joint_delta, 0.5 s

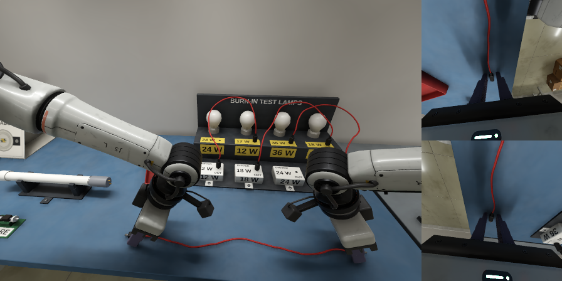R joints 110 26 -123 105 -91 90 -24, 446 -241 16, 7 -49 -87, 99 14 0, 26. L joints 112 29 -125 115 -83 92 -3, 369 251 16, -8 50 -86, -99 -15 0, 26. Torso joints 264. Base. Camera 156 20 453, 82 19 -55, 22 -97 0

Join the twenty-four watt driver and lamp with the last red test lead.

R499500500500500499500474 L499500500497502500502474 B500500500
